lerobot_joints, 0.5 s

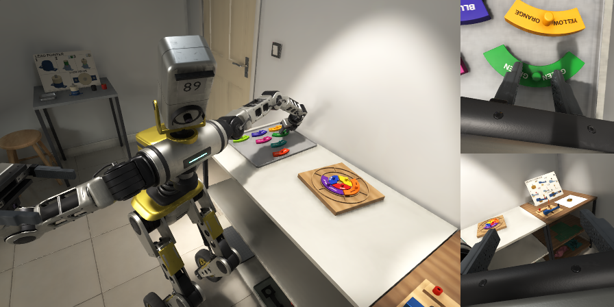R joints 128 130 -60 113 -25 85 -27, 162 -398 451, 73 68 -7, 68 -73 3, 110. L joints 21 99 -96 40 -54 57 94, -32 819 33, -48 20 -86, 39 92 0, 40. Torso joints 318. Base. Camera 639 -448 786, -55 63 -55, 74 67 3
{"right_j1.pos": 127.7, "right_j2.pos": 130.2, "right_j3.pos": -59.9, "right_j4.pos": 113.4, "right_j5.pos": -25.0, "right_j6.pos": 85.0, "right_j7.pos": -27.0, "right_grip.pos": 100, "left_j1.pos": 21.0, "left_j2.pos": 99.4, "left_j3.pos": -96.1, "left_j4.pos": 40.0, "left_j5.pos": -53.8, "left_j6.pos": 57.2, "left_j7.pos": 94.2, "left_grip.pos": 36, "t1.pos": 318.4, "forward.pos": 0.0, "left.pos": 0.0, "turn_left.pos": 0.0}

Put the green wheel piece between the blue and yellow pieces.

{"right_j1.pos": 127.8, "right_j2.pos": 130.2, "right_j3.pos": -59.9, "right_j4.pos": 113.4, "right_j5.pos": -25.0, "right_j6.pos": 85.0, "right_j7.pos": -27.0, "right_grip.pos": 100, "left_j1.pos": 21.0, "left_j2.pos": 99.2, "left_j3.pos": -96.1, "left_j4.pos": 39.8, "left_j5.pos": -53.6, "left_j6.pos": 57.3, "left_j7.pos": 94.1, "left_grip.pos": 0, "t1.pos": 318.5, "forward.pos": -0.1, "left.pos": -0.1, "turn_left.pos": 0.0}
